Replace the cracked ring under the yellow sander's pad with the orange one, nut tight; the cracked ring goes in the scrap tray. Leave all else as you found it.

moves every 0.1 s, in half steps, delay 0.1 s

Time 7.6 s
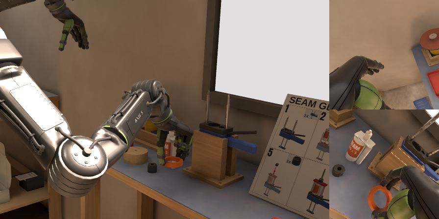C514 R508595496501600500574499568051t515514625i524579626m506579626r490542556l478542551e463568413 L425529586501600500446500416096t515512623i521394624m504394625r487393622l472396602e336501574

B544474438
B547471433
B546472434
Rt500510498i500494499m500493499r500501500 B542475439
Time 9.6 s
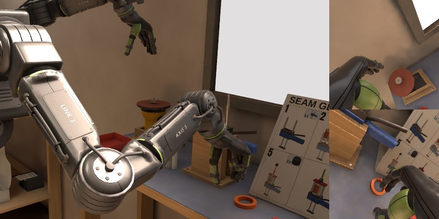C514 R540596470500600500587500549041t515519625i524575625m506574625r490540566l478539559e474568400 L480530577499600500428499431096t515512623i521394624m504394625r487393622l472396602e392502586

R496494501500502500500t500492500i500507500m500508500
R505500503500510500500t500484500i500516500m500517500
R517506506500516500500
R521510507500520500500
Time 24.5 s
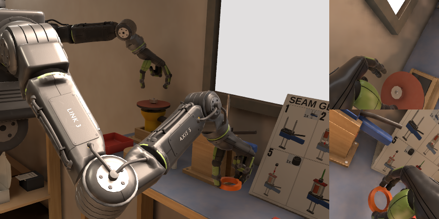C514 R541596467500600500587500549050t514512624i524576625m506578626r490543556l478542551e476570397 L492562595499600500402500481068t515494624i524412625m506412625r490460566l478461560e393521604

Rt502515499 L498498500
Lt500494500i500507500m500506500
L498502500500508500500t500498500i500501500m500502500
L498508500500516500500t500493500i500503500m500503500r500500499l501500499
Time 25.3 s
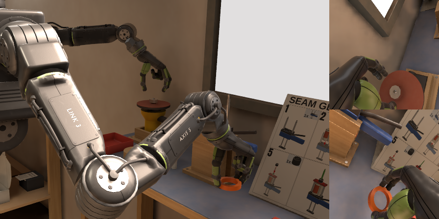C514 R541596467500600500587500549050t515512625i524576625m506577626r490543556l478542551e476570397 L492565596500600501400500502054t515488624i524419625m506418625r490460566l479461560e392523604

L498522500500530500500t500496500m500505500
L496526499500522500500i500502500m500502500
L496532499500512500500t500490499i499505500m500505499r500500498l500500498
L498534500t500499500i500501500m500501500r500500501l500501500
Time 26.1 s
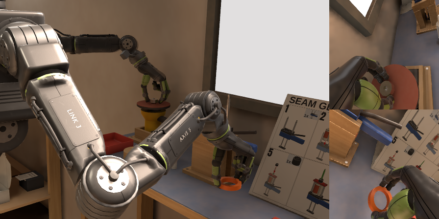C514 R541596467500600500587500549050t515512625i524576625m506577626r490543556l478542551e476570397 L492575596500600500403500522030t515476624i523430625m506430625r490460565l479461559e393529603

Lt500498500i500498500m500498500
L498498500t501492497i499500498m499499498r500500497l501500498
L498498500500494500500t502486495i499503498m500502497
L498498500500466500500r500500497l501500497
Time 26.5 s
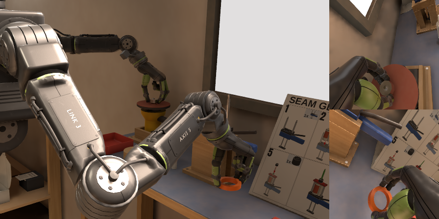C514 R541596467500600500587500549050t515512625i524576625m506577626r490543556l478542551e476570397 L491575596500600500402500522026t515474624i523433625m506433624r490460565l479461558e393529603

L499496498500436498500t501485496i500507499m500506499r500500497l501500497
L500496498500420498500i499508498r500500497
L500496498498416500500t502485496r500500497l500500498
L500496498500412500500t503485496m500506498r500500497l500500498
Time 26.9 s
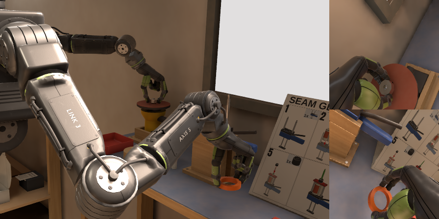C514 R541595467500600500587499549050t515512625i524576625m506577626r490543556l478542551e476570397 L491576596499600500403499474023t514472624i524434625m506434624r490460561l479461555e392527603

L500496498500404498500t504485496l500500498
L500496500500396498500r500499497l500499498
L502496500500394500500
L502496500502394500500
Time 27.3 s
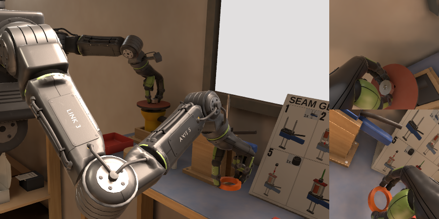C514 R541595467500600500587500549050t515512625i524576625m506577626r490543556l478542551e476570397 L491576596500600499445499416023t514472624i523434625m506435624r490460558l479460553e402528600

L500496500502394500500r500499499l500499499e588500443
L498496500500394500500
L498498500500394500500e582484431
L498498500502400500500t503488498i499505499m500504499r500499500e574466429
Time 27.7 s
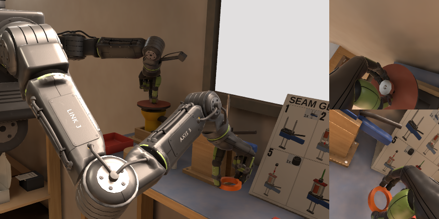C514 R541596467500600500587500549050t515512625i524576625m506577626r490543556l478542551e476570397 L491576595500600499521499402023t514472624i523434625m506435624r490459557l478459552e419529588

L498494500502436500500t501496500i500502500m500501500r499500500e547468452
L498494501502474500500t500501500i500499500m500499500r500501500
L497496503500494498500t500504500i500497500m500497500r500501500e505486495
L498496501500508498500t501505500i500495500m500496500
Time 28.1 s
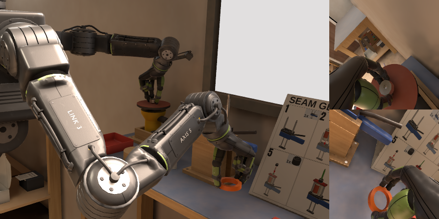C514 R541596467500600500587500549050t515512625i524576625m506577626r490543556l478542551e476571397 L492575595499600500557500418026t513474624i524433625m506433625r490459557l478459552e430523579

L498496501500546500500t502506500i500494500m500493500r500500503l501502502
L498498501500584500500r500501504l501502506
L496498501500602500500i500498500r500500507e431482566
L496498499500606500500l500500503
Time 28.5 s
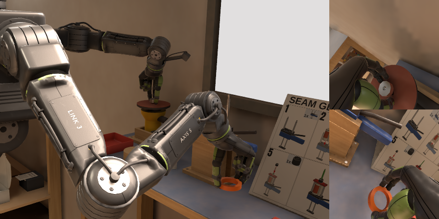C514 R541596467500600500587500549050t515512625i524576625m506577626r490543556l478542551e476571397 L492575596500600500517500401038t514480624i524427625m506426625r490460560l479461555e423521586

L496498499500608500500l500500502
L496498499500608500500m500500501r500500502l500500502
L498498501500608500500r500500502
L498498501498608500500
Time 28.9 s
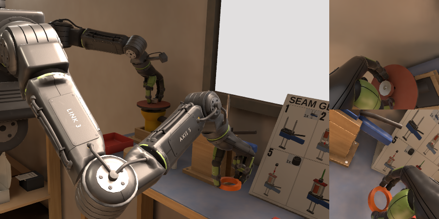C514 R541596467500600500587500549050t515512625i524576625m506577626r490543556l478542551e476570397 L491575595499600501439500421039t515480624i524426625m506426625r490460565l479461558e405519598

L498496501499596498500l500500501
Rt500514498 L498496501499584498500
L500498502498578500500
L501498502498574500500
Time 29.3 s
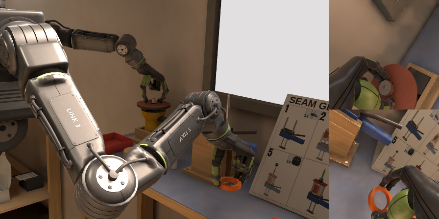C514 R541595467500600500587500549050t515512625i524576625m506578626r490543556l478542551e476570397 L491575595499600501402499480039t515480624i524426625m506426625r490460566l479461560e393521604

L499498504500574498500
L498498501500576498500t500492500i500508500m500509500
L498498500500580500500t501498500i500501500m500502499
L498498500500582500500i500501500m500502499e558542473
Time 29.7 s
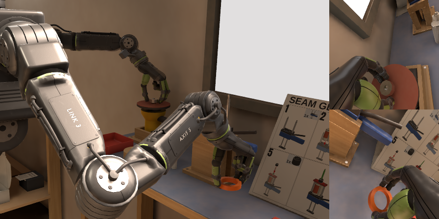C514 R541596467500600500587500549050t515512624i524576625m506578626r490543556l478542551e476570397 L491575596500600500407500536032t515477624i524430625m506430626r490460566l479461560e394525603

L499500498500562500500t500497500i500504500m500505500
L497502497500528500500t500497500i500504500m500504500
Lt500496500i500504500m500504500
Lt500499500i500501500
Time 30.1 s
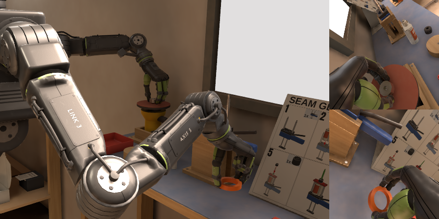C514 R541596467500600500587500549050t515512624i524576625m506578626r490543556l478542551e476570397 L492575595500600500425500566027t515476624i524433625m506434625r490460566l479461560e402530599

L496498501500500500500t500493498i500503499m500503499r500500499l500500499
L498498501500478500500t500492498m500504499r500500497l501500497
L498498501500442500500t500492498i499504499m500505498
L498496501500420500500t501491498r500500497
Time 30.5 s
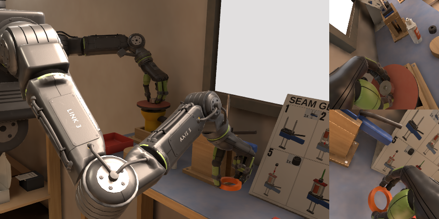C514 R541596467500600500587500549050t515512624i524576625m506578626r490543556l478542551e476570397 L492575596500600500417500556025t515474624i524434625m507434625r490460564l479461558e401530600

L498496501500418498500r500500497l501500497
L498496500500420498500t501490498i499504499m499506498
L498496500498420500500t501488498i499505499m499507498r500500497
L498496500498418500500i499506499r500500497l500500498
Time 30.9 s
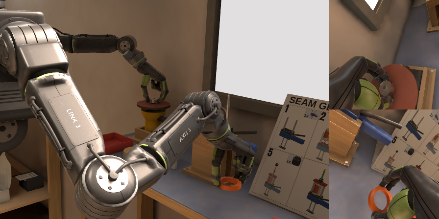C514 R541596467500600500587500549050t515512624i524576625m506578626r490543556l478542551e476570397 L491575595500600501400500499024t515473624i523434625m506434625r491460561l480461555e392528603

L498498500500416498500t501487497i499507499m500508498l500500498
L498498500500408498500m500508497r499499497
L498498500500398500500l500499499
L500498500500392500500
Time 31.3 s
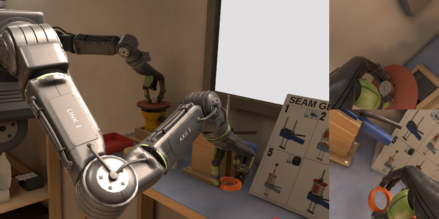C514 R541596467500600500587500549050t515512624i524576625m506578626r490543556l478542551e476570397 L491575596500600500422500437024t515473624i523434626m506434625r490460558l479461553e396527602

L500498500500390500500e585504455
L498498500500390500500r500499499l500499499
L498498500500390500500e589500437
L496498499498390501500e587492430
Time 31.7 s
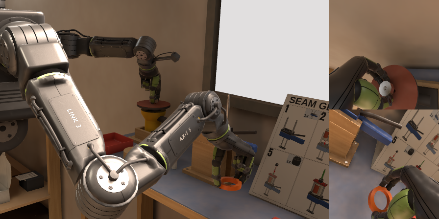C514 R541596467500600500587500549050t515512624i524576625m506578626r490543556l478542551e476570397 L492575596500600500494500400024t514474624i523435625m506435625r490459557l478459552e413528593

Rt502514499m500493498 L496498499498392501500t503488497i500505498m500507498r500499500l500499500e584468425
L496498499500422500500t501494499i500502499m500503499e559468442
L496496499500466500500t500501500i500499500m500499500r500501500l500501500
Lt500503500i499497500m500498500r500501500l500501500e511484490
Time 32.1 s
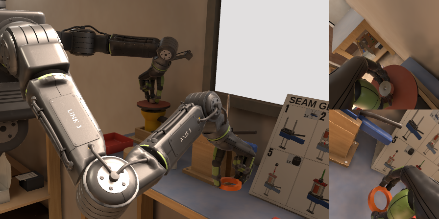C514 R541596467500600500587500549050t516512624i524576625m506577625r490543556l478542551e476570397 L492575596500600501556500417025t514474624i524435625m506434625r490458556l478458551e429524580

L496498499500502500500t500505500i499496500m500496500
L498498500500532500500t500507500i500491500m500493500r500501502l501501502
L498498500500574500500t501505500i500493500r500499504l501501505e455486551
Rt500515499 L496498501500600500500t501502500i501496500r500501505
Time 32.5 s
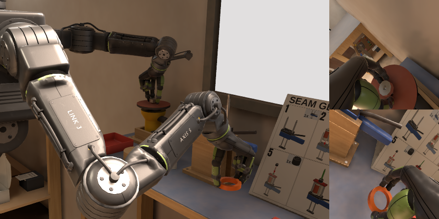C514 R541596467500600500587500549050t516511624i524576625m506577625r490543556l478542551e476571397 L492575596500600501541501409037t514480624i523428625m506428625r490460558l478460552e428521581

L494498501498606501500
L496498501498608501500r500500502l500500502
L498498500500608500500r500500502l500500502
L498498500500608498500r500500502
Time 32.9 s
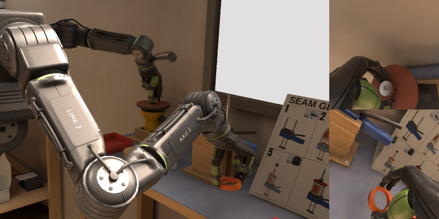C514 R541595467500600500587500549050t516512625i524576625m506577625r490543556l478542551e476571397 L491575596499600500462500407040t515481624i524426625m506426625r490460562l478460557e411519595

L498500500498608500500r500500502l500500502e426500536
L498498501498600500500r500500502
L499496504499588498500r500500502
L500498502499580498500
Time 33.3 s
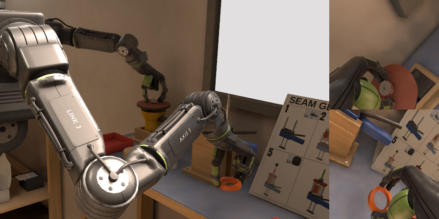C514 R541596467500600500587500549050t516512625i524576625m506577625r490543556l478542551e476571397 L491575595499600500408499461040t515480624i524426625m506426625r490460565l478460559e396519603

L500496502500576498500
L498498501500574498500
L498498501498574500500t500495500i500505500m500505500
L500498502500578500500t500498500i500503500m500503500
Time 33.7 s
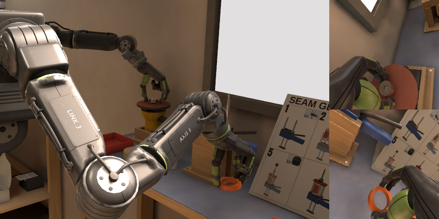C514 R541596467500600500587500549050t516512625i524576625m506577625r490543556l478542551e476571397 L491575595500600501402500517040t515480624i524426625m506426625r490460566l478460559e392522604

L500498500500582500500t500494499m500503499l501500500e551540475
Rt499514499 L499500498500570500500t500496500i500505500m500505500l501501501
L497500497500538500500
L496496499500512498500t500501500i500505500m500504500
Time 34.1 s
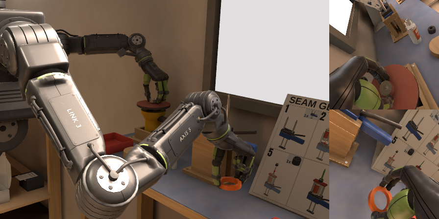C514 R541596467500600500587500549050t515512625i524576625m506577625r490543556l478542551e476570397 L492575595500600500424500565029t515475624i524431625m506431625r490460566l479461560e401529600

Rt501515498 Lt500499500i499500500m500500499
L496498499500500500500t501494499i499502499m500502499r500500499l500499499
L498500501500486502500t501492499i499503499m500503499r500500497l500500497
L498500501500452500500t500495499i500502499m500502499
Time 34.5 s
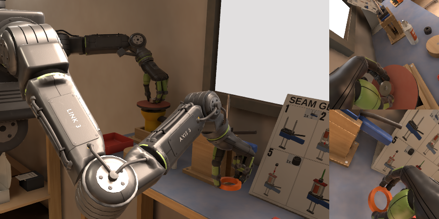C514 R541596467500600500587500549050t515512625i524576625m506577625r490543556l478542551e476570397 L492575595500600500424500566026t515475624i523433625m506433625r490460565l479461559e402529599

L498498501502424500500t500493498i500503499m500503499r500500497l501500497
L496496499500418500500t501492498i500504499r500500497l501499497
L499496498499420498500t502491498i499505499m500504499e469490511
L499498498499422498500t503490498i499506499m500505499r500500497l500500498
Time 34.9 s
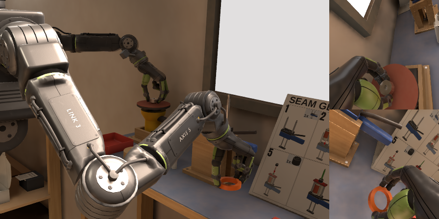C514 R541595467500600500587500549050t515512624i524576625m506577625r490543556l478542551e476570397 L491575596499600501402499518024t514473624i524433625m506434625r491460561l479460555e394527603

L499498498498420500500t503489498i499507499r500500497l500500498
L499496498500416500500t504488497m500505498l500500498
L500498498500410500500t504487497i499508498m500506498r499499498l500499498
L500498498500400500500
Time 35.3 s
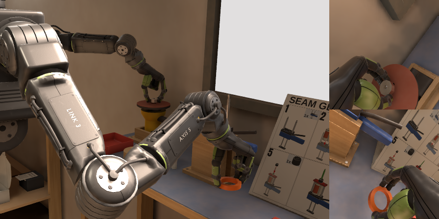C514 R541596467500600500587500549050t515512624i524576625m506577625r490543556l478542551e476570397 L491575596500600500409500457023t514473624i524434625m506435625r491460558l479460553e393525603

L500498498500392500500l500499499
L500498498500390500500r500499499l500499499
L500498498500390500500
Rt502514499i499493499 L500498500500390502500e589504439
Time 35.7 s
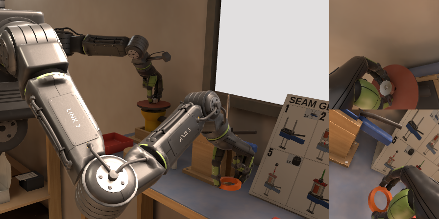C514 R541595467500600500587500549050t515512624i524576625m506577625r490543556l478542551e476570397 L491575596501600500467500406023t514473624i524435625m506436625r490459557l478459552e407527597

L498498500500390502500r500499499e591494431
L499498498500390502500e584476425
L499498498500410502500t503492498i499503499m500503499e572466431
L498496500500452500500t500499500i500501500m500501500r500501500
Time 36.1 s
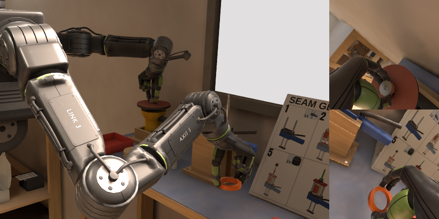C514 R541595467500600500587499549050t516511625i524576625m506577625r490543556l478542551e476570397 L492575596500600500545500411023t513473624i524435625m506435625r490458556l478459551e425525584

L498496500500484500500t500502500i500498500m500498500e516486483
Lt501505500i500497500m500497500
L498498500498520501500t502507500i500493500m500492500r500501502l500501501
L498498500498562501500t502507500m500492500r500499504l500501503e461482544
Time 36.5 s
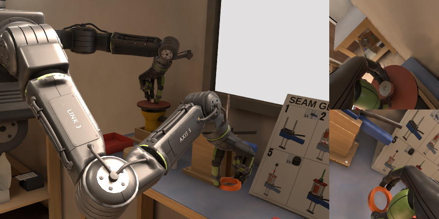C514 R541596467500600500587500549050t516511625i524576625m506577625r490543556l478542551e476570397 L492575596500600500555500416029t513477624i524432625m506432625r490459556l478459551e430522579

L496498501500594500500t501503500i500495500r500500505l500501503
L492498500500606500500t501500500m500498500r500500504l501502504
L494498499500608500500l501501505
L496498499500608500500r500500502
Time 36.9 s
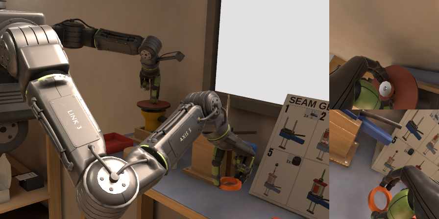C514 R541595467500600500587499549050t516511625i524576625m506577625r490543556l478542551e476571397 L492575596500600500488500401040t514481624i524426625m506425625r490459562l479461555e417518591

L498498500500608500500r500500502
L498498500498608500500r500500502l500500502
L498498500498604500500r500500502e436502528
L498498501500592500500r500500502
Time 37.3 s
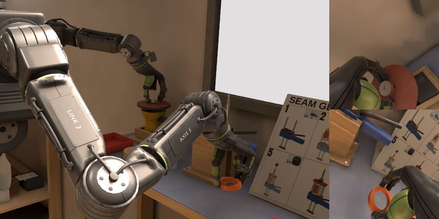C514 R541596467500600500587500549050t516511625i524576625m506577625r490543556l478542551e476571397 L492575595499600500419500441040t515480624i524426625m506426625r490459564l479461559e399519601

L498496501500580498500
L498500501498576500500
L500498502498576500500
Rt500515499 L500498502498574500500i500501500m500501500
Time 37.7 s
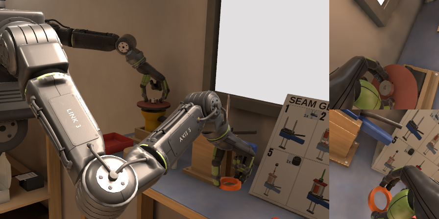C514 R541596467500600500587500549050t516511625i524576625m506577625r490543556l478542551e476570397 L491575596499600501400499499040t515480624i524426625m506426625r490459566l479461560e392520604

L498498500500576500500t500489500i500511500m500511500
L498498500500582500500t501496500i500502500m500501500l500500499e548542479
L498498500500578500500t500496500i500504500m500504500l501500500e558544471
L497500497500550498500t500501500i500501500m500502500
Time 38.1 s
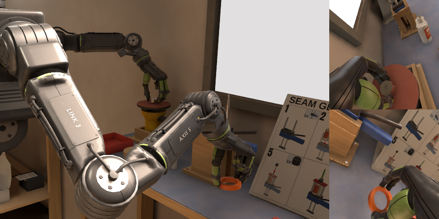C514 R541595467500600500587499549050t515512625i524576625m506577625r490543556l478542551e476570397 L492575596500600500416500555029t515475624i524431625m506431625r490459566l479461559e398527601

L497498497500518498500t500495499i500505499m500505499l500500499
Lt501489498i499506499m500506499r500500497l500500497
Lt501488497i499506498m500505498
L498498501500494500500t501492498i499504499m500504499l501500497
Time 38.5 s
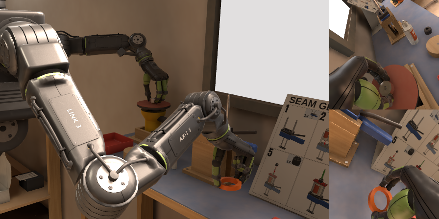C514 R541596467500600500587500549050t515512625i524576625m506577625r490543556l478542551e476570397 L492575595501600500425501566025t515474624i523434625m506434625r490459564l479461558e402530599

L500498502500464500500t501491498i500505499m500505498r500500497l501499497
L498498501502430500500
L496498501500416500500r500500497l500500498
L498498501499418498500t500489498i499505499r499500497l500500498
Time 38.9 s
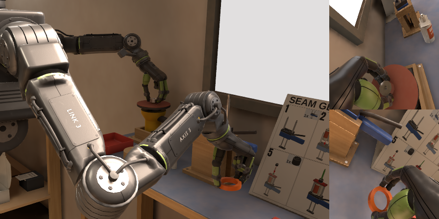C514 R541596467500600500587500549050t515512625i524576625m506577625r490543556l478542551e476570397 L492575595500600501407499537024t515473624i524434625m507434625r491459561l479460555e397529601

L498498500498422500500t501488497i499506499m499506498l500500498
L498498500500420500500t501487497r500499497l500499498
L498498500500418500500m500507498r500499498
L498498500500414500500i499506498l500499499
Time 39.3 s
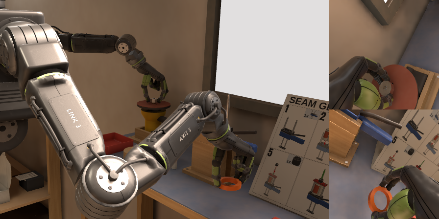C514 R541596467500600500587500549050t515512625i524576625m506577625r490543556l478542551e476570397 L492575595500600500403500477024t515473624i524435625m506434625r490459558l479460552e392526603

L498498501500404500500m500507498r500499499l500499499
L498498501500394500500
L498498500500390498500e584500460
L498498500500390498500r499499499
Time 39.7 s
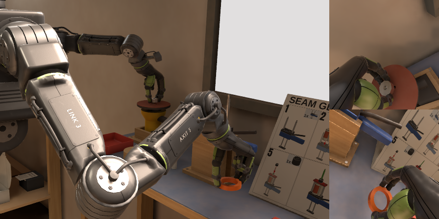C514 R541596467500600500587500549050t515512625i524576625m506577625r490543556l478542551e476570397 L492575595500600500444500417024t515473624i524435625m506434625r490458556l478459551e402526600

L498498501500390500500
L498498501498390500500e588502435
L496500499498392501500e587480428
L496498499500402502500t502491498i499504499m500504498e573464429
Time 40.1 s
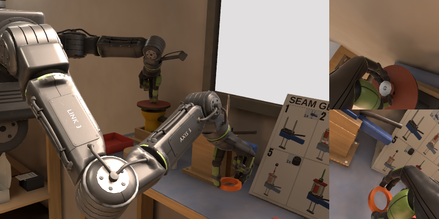C514 R541596467500600500587500549050t515512625i524576625m506577625r490543556l478542551e476570397 L492575596500600500523500403023t514473624i524435625m506434625r490458556l478458551e420527588

L496496499500440500500t501497500i500501500m500501500
L498496500500478498500t500501500i500499500m500499500e515486481
L496498501500498500500t500504500i500497500m500497500
L496498501500512500500t500506500i500495500m500495500r500500501e497488505
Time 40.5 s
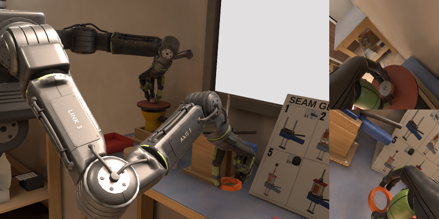C514 R541596467500600500587500549050t515512625i524576625m506577625r490543556l478542551e476570397 L492575596500600500557500418026t515475624i524434625m506433625r490457556l478458551e430522579

L498498500500550500500t500507500i500492500m500493500r501502503l501502503
L498498501500586500500t500504500i500494500m500495500r500502506l501502505
L496498501500604500500r500501504l500501504e426484569
L496498501500608500500r500500503l500501502
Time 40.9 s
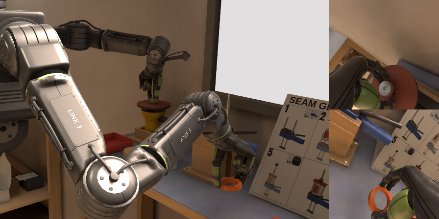C514 R541596467500600500587500549050t515512625i524576625m506577625r490543556l478542551e476570397 L492575596499600500515500401040t515481624i524426625m506426625r490460560l479460554e423519586

L498498500500608500500r500500502l500500502
L498498500498608500500
L498498500498610500500r500500502
L498498500500606500500r500500502l500500502
